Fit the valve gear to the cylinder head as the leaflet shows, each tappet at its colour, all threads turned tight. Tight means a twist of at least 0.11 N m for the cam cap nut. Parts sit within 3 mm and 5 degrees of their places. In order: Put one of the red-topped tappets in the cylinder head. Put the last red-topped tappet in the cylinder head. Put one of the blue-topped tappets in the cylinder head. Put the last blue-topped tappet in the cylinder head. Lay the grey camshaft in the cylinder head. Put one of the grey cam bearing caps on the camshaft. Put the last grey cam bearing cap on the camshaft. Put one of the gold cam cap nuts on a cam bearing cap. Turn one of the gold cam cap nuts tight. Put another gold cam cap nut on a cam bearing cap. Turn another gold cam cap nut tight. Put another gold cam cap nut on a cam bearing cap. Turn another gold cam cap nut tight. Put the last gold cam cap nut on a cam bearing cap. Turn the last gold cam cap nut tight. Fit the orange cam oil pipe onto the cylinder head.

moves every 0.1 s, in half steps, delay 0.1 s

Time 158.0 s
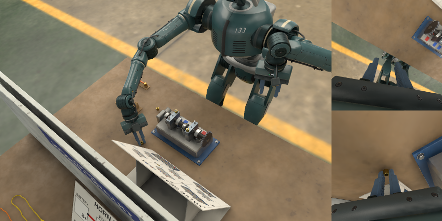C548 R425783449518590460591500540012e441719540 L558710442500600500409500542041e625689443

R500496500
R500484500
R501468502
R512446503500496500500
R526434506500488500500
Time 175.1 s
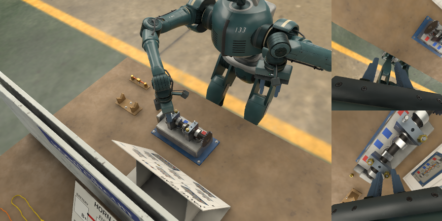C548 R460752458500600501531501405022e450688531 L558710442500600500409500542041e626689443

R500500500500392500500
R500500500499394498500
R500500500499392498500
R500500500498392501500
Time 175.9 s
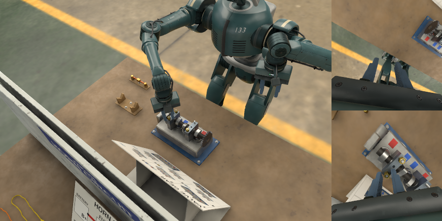C548 R460752458500600500594500535022e449692532 L558710442500600500409500542041e626689443

R500500500500392500500
R500500500500394500500
R500500500500394500500
R500500500500392500500
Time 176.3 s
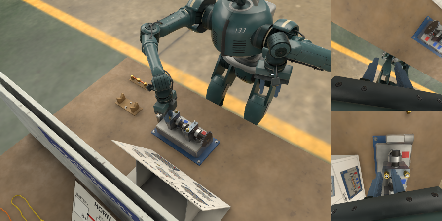C548 R460752458500600500540500592022e448695532 L558710442500600500409500542041e626689443

R500500500500392500500
R500500500500392500500
R500500500500392500500
R500500500499392498500
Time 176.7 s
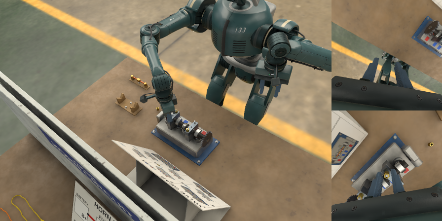C548 R460752458500600500461500592022e448696531 L558710442500600500409500542041e626689443

R500500500500392500500
R500500500500398500500e502498499
R500500500500436500500
R500500500500478500500
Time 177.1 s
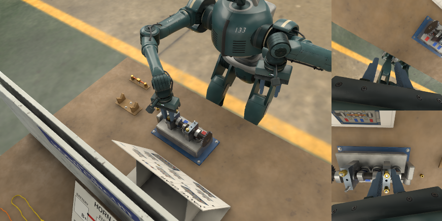C548 R460752458500600500409500541022e447697531 L558710442500600500409500542041e626689443

hold
R500500500500500500478
hold
hold
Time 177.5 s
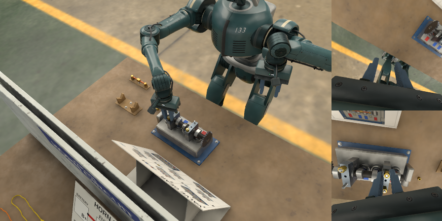C548 R460752458500600500407500537014e447697532 L558710442500600500409500542041e626689443

hold
hold
hold
R500500500500544500500
R500500500500590500500
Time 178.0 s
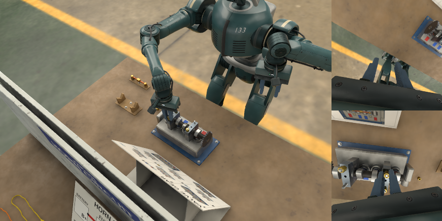C548 R460752458500600500409500541012e447697532 L558710442500600500409500542041e626689443

R500500500500606500500
R500500500500606500500
R500500500500608500500
R500500500500610500500
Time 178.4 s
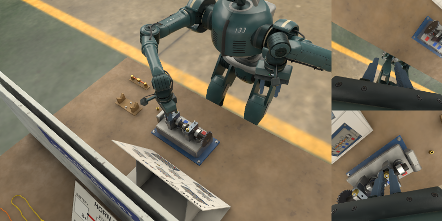C548 R461752458500600500464500593012e448696532 L558710442500600500409500542041e626689443

R500500500502610499500
R500500500502608499500
R500500500500608500500
R500500500501606502500e504486499
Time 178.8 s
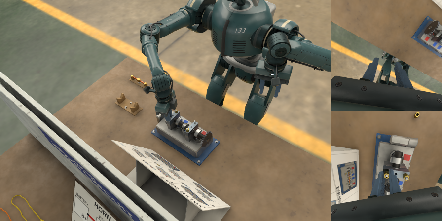C548 R461752458500600500543500590012e448695532 L558710442500600500409500542041e626689443

R498500501502608499500
R500500500500608500500
R500500500501608502500
R500500500502608499500
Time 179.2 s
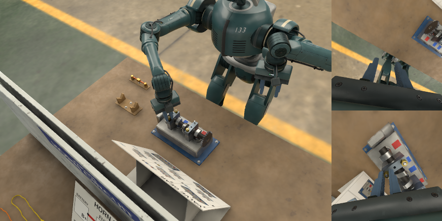C548 R460752458500600500595500532012e448693532 L558710442500600500409500542041e626689443

R500500500502608499500
R501500502502608499500
R501500502500608500500
R501500502502608499500e506484498
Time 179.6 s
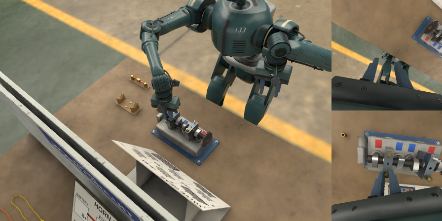C548 R460752458500600500589500454012e449692532 L558710442500600500409500542041e626689443

R501500502502608499500
R501500502503608500500
R501500502502608499500
R501500502500608500500
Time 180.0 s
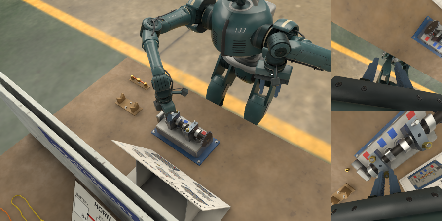C548 R460752458500600500528500404012e450689531 L558710442500600500409500542041e626689443

R501500502500608500500
R500502500502608499500
R500502500502608499500
R500502500502602499510
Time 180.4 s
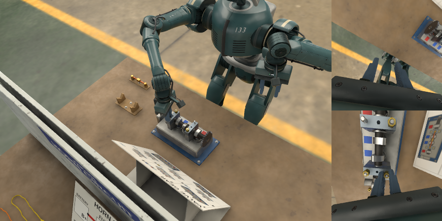C548 R460752458500600500450500413012e451686531 L558710442500600500409500542041e626689443

R500502500500564500500
R502500499500524500500
R500498500
R500498500500492500500
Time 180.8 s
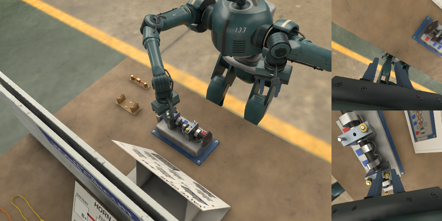C548 R461753458500600500421500439022e452685531 L558710442500600500409500542041e626689443

R500500500500454500500
R500500500500414500500
R500500500500396500500
R498500501500394500500
